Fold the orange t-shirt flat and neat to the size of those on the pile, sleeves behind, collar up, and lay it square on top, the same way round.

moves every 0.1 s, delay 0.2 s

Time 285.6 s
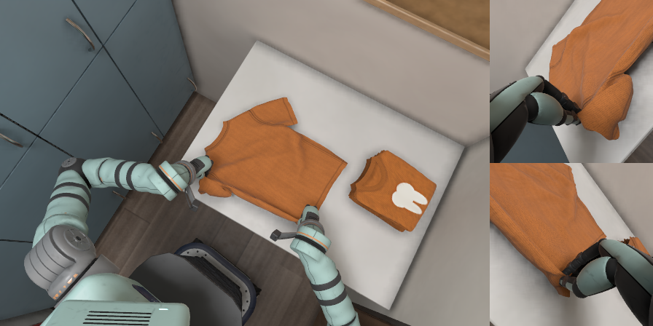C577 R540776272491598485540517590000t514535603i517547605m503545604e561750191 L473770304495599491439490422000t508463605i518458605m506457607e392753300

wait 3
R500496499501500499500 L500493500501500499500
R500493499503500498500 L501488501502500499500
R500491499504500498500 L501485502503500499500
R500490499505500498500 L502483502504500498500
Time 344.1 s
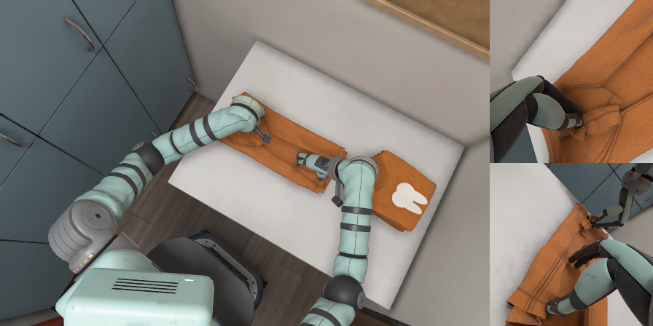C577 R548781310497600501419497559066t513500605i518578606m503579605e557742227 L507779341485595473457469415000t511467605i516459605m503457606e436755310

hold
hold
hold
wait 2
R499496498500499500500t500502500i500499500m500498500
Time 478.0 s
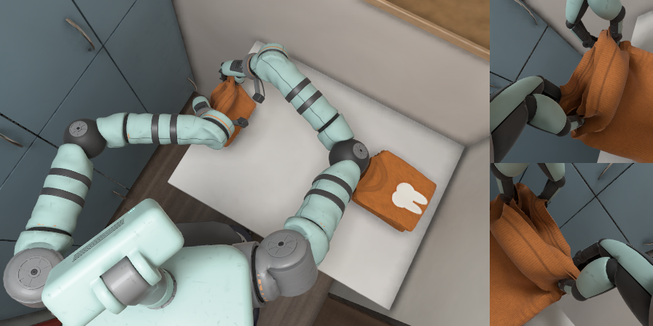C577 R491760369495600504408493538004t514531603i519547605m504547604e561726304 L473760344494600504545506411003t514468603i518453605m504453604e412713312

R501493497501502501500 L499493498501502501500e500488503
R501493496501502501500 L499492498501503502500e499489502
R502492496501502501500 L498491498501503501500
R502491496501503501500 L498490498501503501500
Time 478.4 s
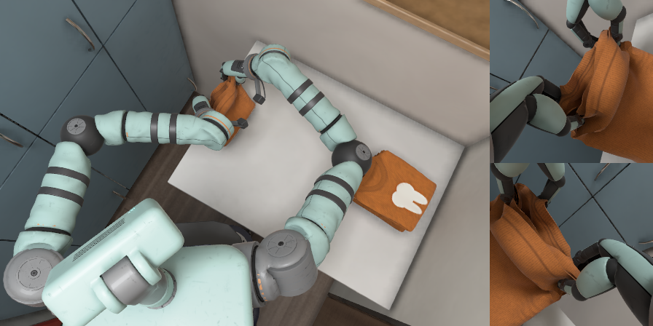C577 R492758368493600505409492540004t514531603i519547605m504547604e563725303 L473758344493600506542508410003t514468603i518453605m504453604e412709313

R501491496501503501500 L498490498501503502500
R501490496502503502500 L499490497502504502500
R503490496502504502500 L499489497502504501500
R503490495501504502500 L498489498502504501500
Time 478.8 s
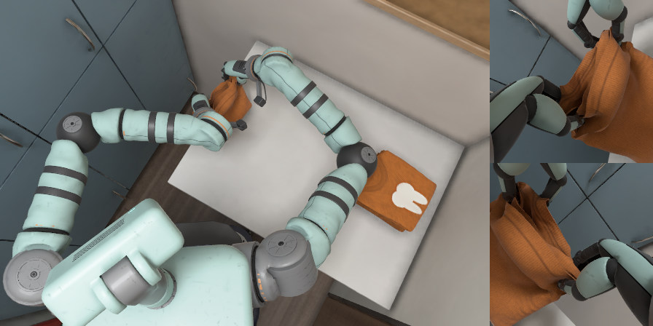C577 R493755367491599508411489544004t514531603i519547605m504547604e566724301 L473754343491599508537511408003t514468603i518453605m504453604e411706313

R501489494501504502500 L498488498502504502500
R501488495502504501500 L498488498502504502500
R501488495502504502500 L498487498502505502500
R501487494502505502500 L497487498502505502500
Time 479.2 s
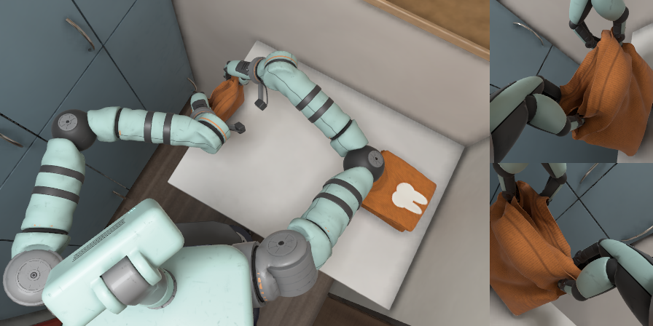C577 R494751365490599511414485550004t514531603i519547605m504547604e569723299 L472750343489599512531514406003t514468603i518453605m504453604e409704314

R501487494502505502500 L497487498502505502500
R501487494502505502500 L498487498502505503500
R500487495502505502500 L497486498502506502500
R499487495502505502500 L496486499502506501500
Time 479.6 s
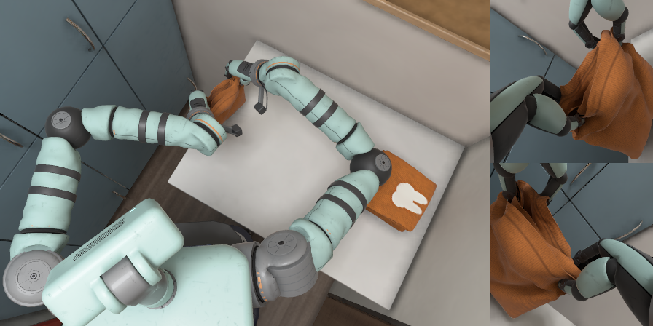C577 R495746363487598515419481556004t514531603i519547605m504547604e573721296 L472745343487598516522518404002t514468603i518453605m504453604e408701314

R499486494502506501500 L496486499502506501500
R499485494502506500500 L495486500502506501500e490503500
R499485494502506500500 L494486500502506500500
R498485494502506501500 L493486500502506500500
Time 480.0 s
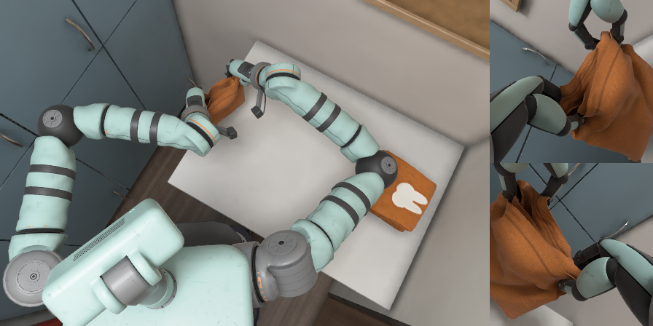C577 R495740362487597519424478562004t514531603i519547605m504547605e575719295 L470739343487597520513521403002t514468603i518453605m504453604e404700314

R497486494502506501500 L493486500502506501500
R498486493502506500500 L493487501502506501500
R498487493502506500500 L493488501502506501500
R497487494502506501500 L493488501502506501500
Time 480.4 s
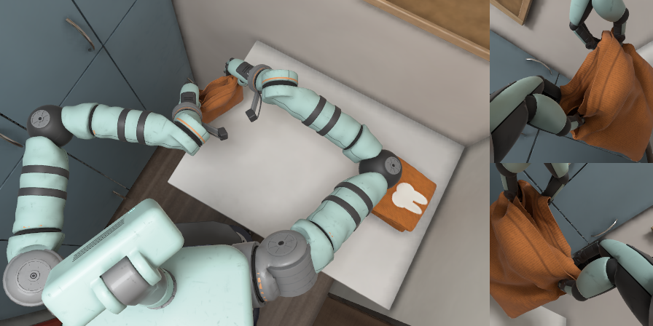C577 R495734359488597523431475568004t513531603i519547605m504547605e576716295 L467733344488596524503524403002t514468603i518453605m504453604e398699314

R497488494502505501500 L493489502502506500500
R497489493501505500500 L493490502502506500500
R496491493501506500500 L493492502501506500500
R495492494501507500500 L493492502500507500500
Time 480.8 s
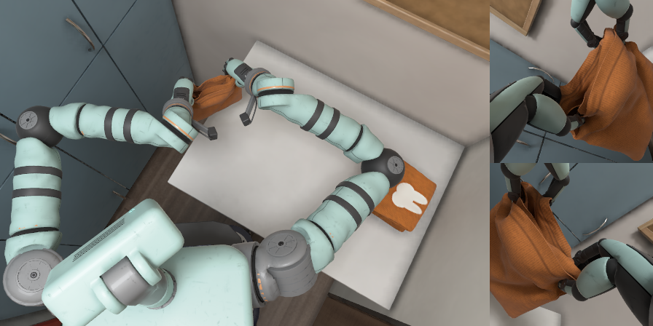C577 R494730357490596526437473573004t513531603i519547605m504547605e576714295 L465729346490596527494527404002t514468603i518453605m504453604e393699313

R495492493501507499500 L493493502500508500500
R495492493501508499500 L492493502501507499500
R494493494501508499500 L493494502501507499500
R494494494500507499500 L494494503501506499500
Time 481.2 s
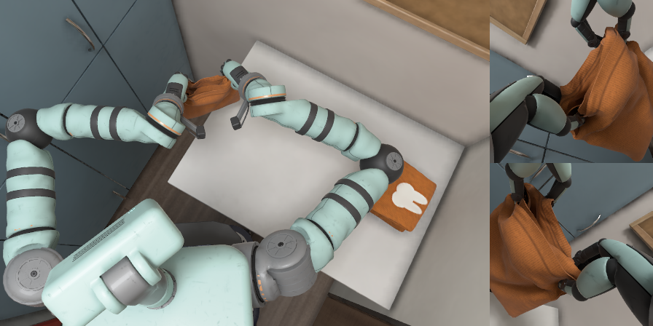C577 R492727355493595529446472579004t513531603i519547605m504547605e574712298 L462727348493596529484527405002t514468603i518453605m504453604e386701312

R495494494500506500500 L494495502501506500500
R496495494500505500500 L494495502501506500500
R496495494501505499500 L494495502501505499500
R495495495501505500500 L495496502500504499500
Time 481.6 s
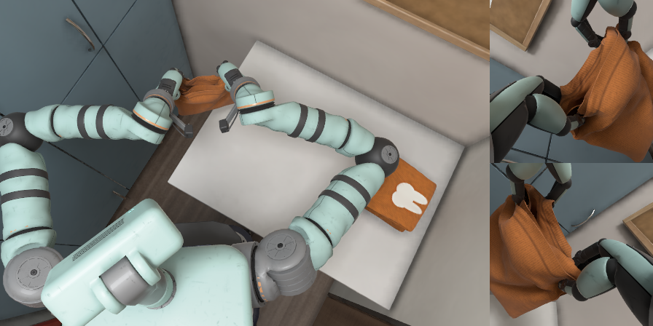C577 R491725353497595530453472584004t513531603i519547605m504547605e572710301 L460725349497595531475529408002t515468603i518453605m504453604e381702311

R496496495500504500500 L495497501500504500500
R497497496500504499500 L496497501500503500500
L498497500500502500500
hold
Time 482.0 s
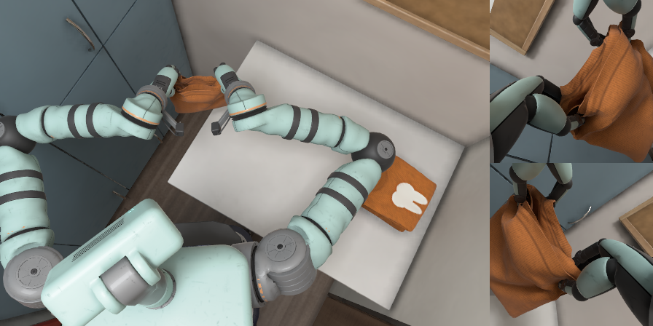C577 R489724351500595531459472587004t513531603i519547605m504547605e569709303 L458724351499595531469529409002t515468603i518453605m504453604e378703309

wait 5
B500500499
B500501495
B500502488
B500504480
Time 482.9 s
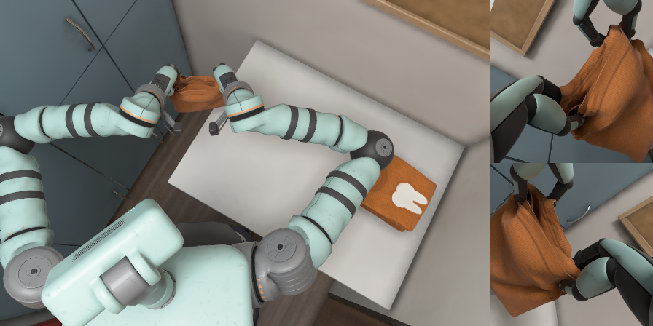C577 R489724351500595531460472587004t513531603i519547605m504547605e569708303 L458724351499595531468529410002t515468603i518453605m504453604e378703310

R499498498 B499505473
B499506466
B500507459
B500509452
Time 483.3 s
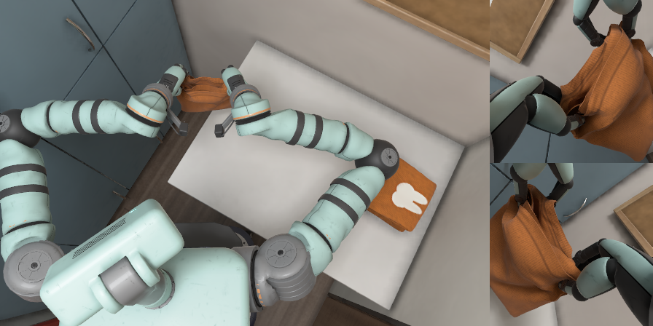C577 R496724349502595530466472590004t513531603i519547605m504547605e573708294 L465724351502595531462529412002t515468603i518453605m504453604e383703316

B500510446
B499511441
B499512436
B500512431
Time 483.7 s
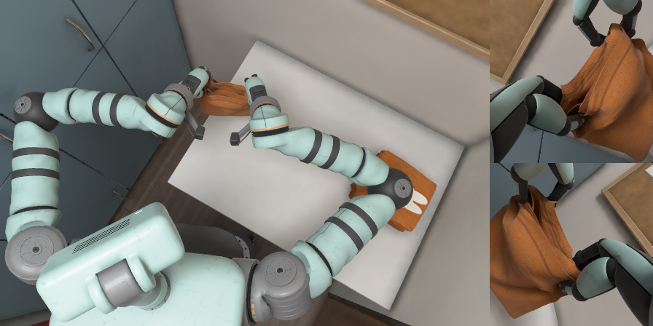C577 R511724342507595530480472594004t513531603i519547605m504547605e579708274 L481724349506595530449529419002t515468603i518453605m504453604e395703328

B500513427
B500514424
B500514422
B500514420
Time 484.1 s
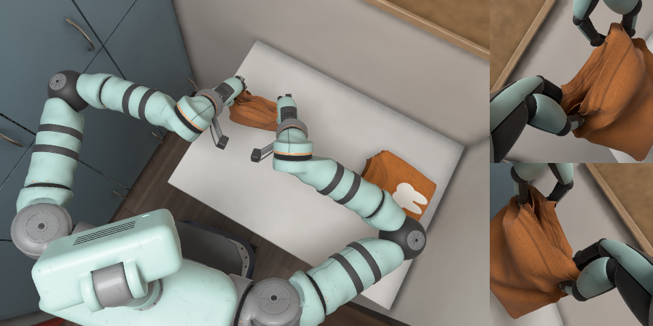C577 R530724328513595528501472596004t512531603i519547605m504547605e581708247 L502724341513595528433529432002t515468603i518453605m504453604e414703340

B499515419
B499515418
B500515419
B500515420
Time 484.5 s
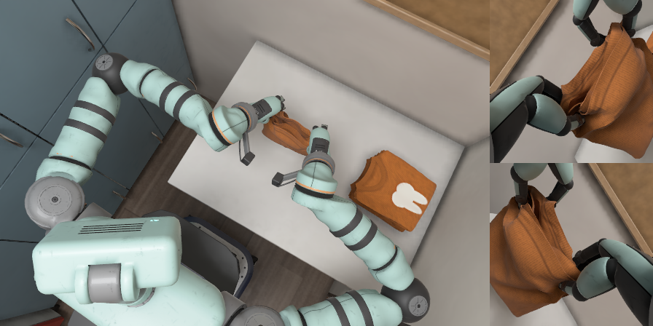C577 R547724309519595524525472593004t512531603i519547605m504547605e577708216 L523724328519595524418529450002t515468603i518453605m504453604e437703348

Rm500494498 B500514421
L499499500 B500514424
B499514427
Rt503516494 B499513431
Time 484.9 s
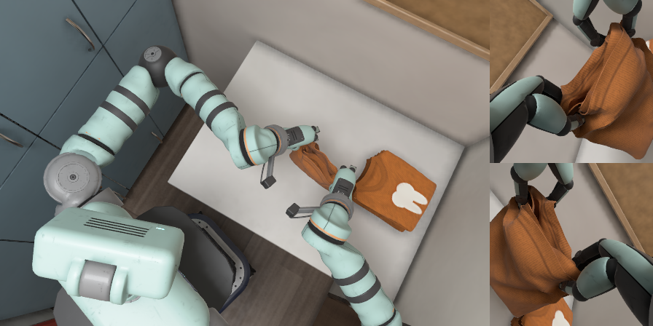C577 R559724285525595518547472584004t512531603i519547605m504547605e565708189 L540724310524595518408529472002t515468603i518453605m504453604e462703351

B500511435
B500510440
Rm500494497 B500510445
B500509451
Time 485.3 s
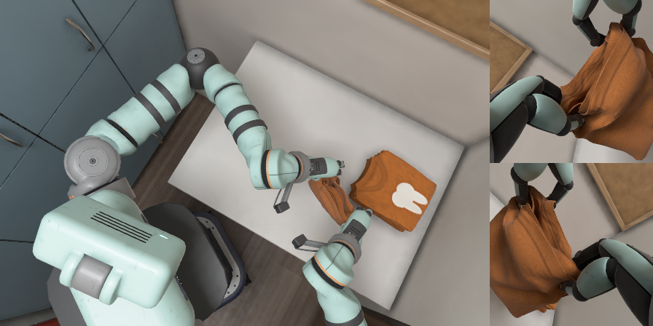C577 R563724264528595513563472572004t511531603i519547605m504547605e550708169 L550724292528595513405529492002t515468603i518453605m504453604e482703348

B499508458
B499507465
B500505472
B500504479
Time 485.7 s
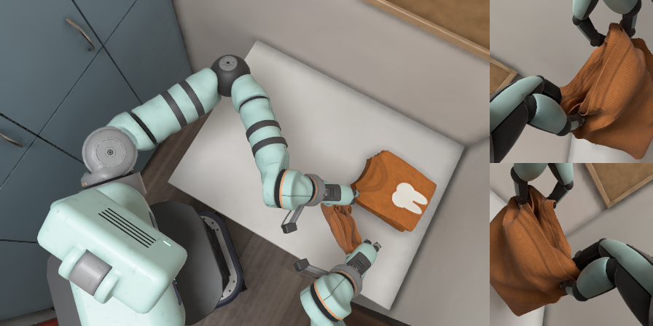C577 R565724248529595508573472562004t511531603i519547605m504547605e539708157 L556724278529595509404529506002t515468603i518453605m504453604e495703344

B500502486
hold
hold
hold
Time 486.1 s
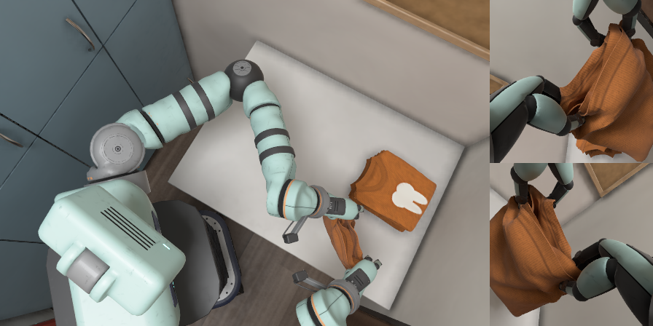C577 R564724242530595507577472558004t511531603i519546605m504547605e534708154 L557724272530595507405529511002t515468603i518453605m504453604e500703342

hold
hold
hold
hold
hold
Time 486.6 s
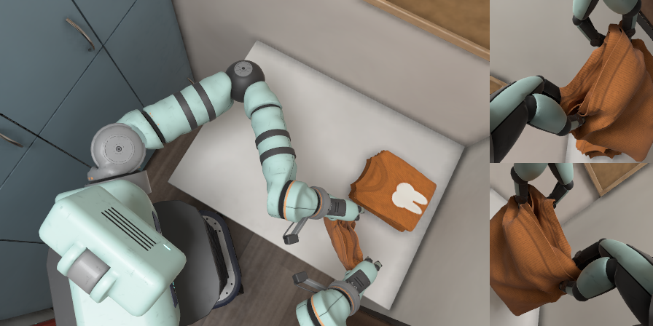C577 R564724242530595507576472558004t511531603i519546605m504547605e535708154 L557724272530595507405529511002t515468603i518453605m504453604e500703342

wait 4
R500498502500501500500 L500499503500501500500
R501499505 L502499505
R501499507500501500500 L504498507500501499500
R502498507500502500500 L505498507500502499500
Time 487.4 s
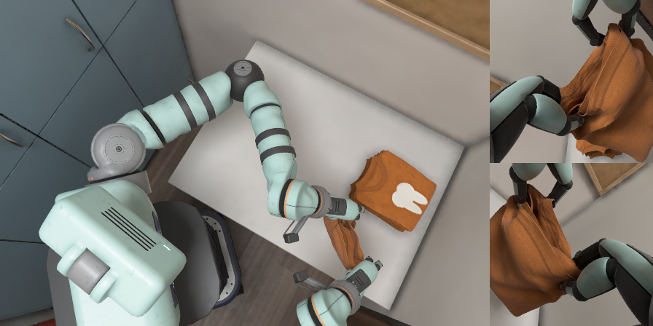C577 R565724243530595506577472557004t511531603i519546605m504547605e535709155 L558724273530595507405529512002t515468603i518453605m504453604e499703343

R502498507500503499500 L505499508500503499500
R502498508 L505499508500503499500
R503498508499502500500 L506498509499503499500
R503499509499503500500 L507498510499503499500
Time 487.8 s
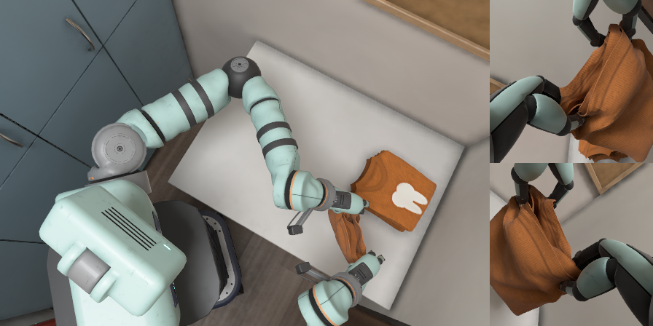C577 R566724246530595505579472555004t511531603i519546605m504547605e537709159 L561724277531595506406530516002t515468603i518453605m504453604e497704346

R503499510500503500500 L507499510500503499500
R504498511500503499500 L508499510500503499500
R504499511500504499500 L508499511500503499500
R504499511500504500500 L509499512500504499500
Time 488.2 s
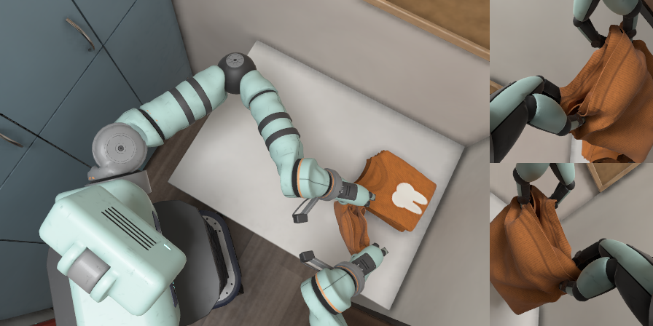C577 R569724251531595503581472552004t511531603i519546605m504547605e539709165 L565724281532595504407531520002t515468603i518453605m504453604e495706349

R504499512499503500500 L509499512499504499500
R504499512499503500500 L510499512499504499500
R505499512500504499500 L510499512500504499500
R505499512500505499500 L511499513500504499500
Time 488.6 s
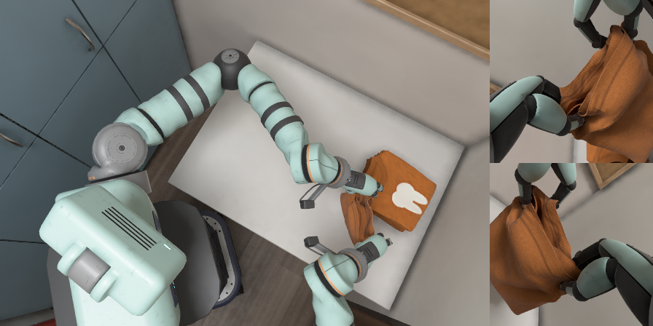C577 R571725256531595500584473547004t511531603i519546605m504547605e541708172 L570724286534594501409532525002t515468603i518453605m504453604e492707352

R504498513500505500500 L511499513499505498500
R504499513500505500500 L511499513499505498500
R504499513499505500500 L511500513499505498500
R504499514499504500500 L512499513499505498500
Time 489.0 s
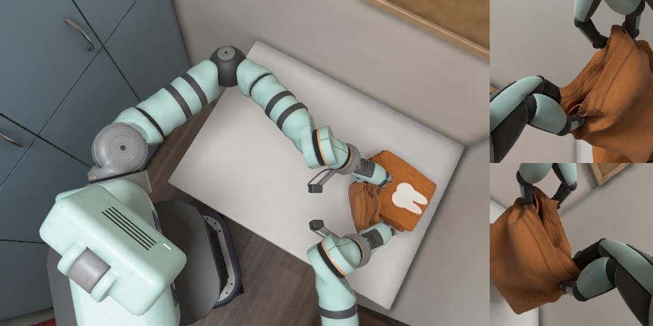C577 R574725261531595498587473541004t511531603i519546605m504547605e543708180 L576725292535593498411534531002t515467603i518453605m504453604e490708354

R504500514500505500500 L512499513499505499500
R504499513500505499500 L511499513499506499500
R504499513499505499500 L511500512499506498500
R504500513499505500500 L512500511499505498500
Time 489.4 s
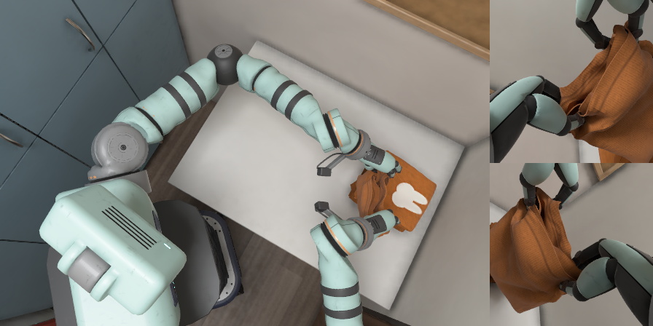C577 R577725268530595494590473535004t511531603i519546605m504547605e543707189 L581725298537593493415536538002t515467603i518453605m504453604e489708355

R504500513500505500500 L512500511500505498500
R504499512500505500500 L512500511500505498500
R504500511500504500500 L511500510499505499500
R505501511500504500500 L511500509499505499500
